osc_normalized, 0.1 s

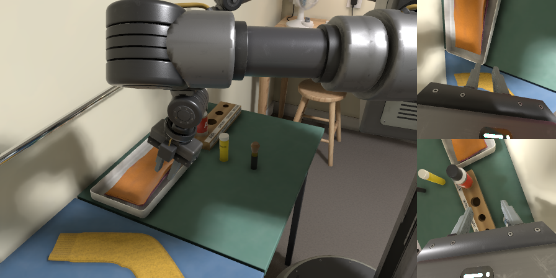R 605 -256 158, 12 42 -90, 96 -28 0, 62. L 530 201 143, 35 -4 -94, -93 10 -35, 26. Base. Camera 198 786 685, 29 -77 -56, -94 -34 -1

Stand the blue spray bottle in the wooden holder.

[0.043, -0.126, -0.006, 0.000, 0.000, 0.000, -0.13, 0.000, 0.000, 0.000, 0.000, 0.000, 0.000, 0.52, 0.000, 0.000, 0.000]
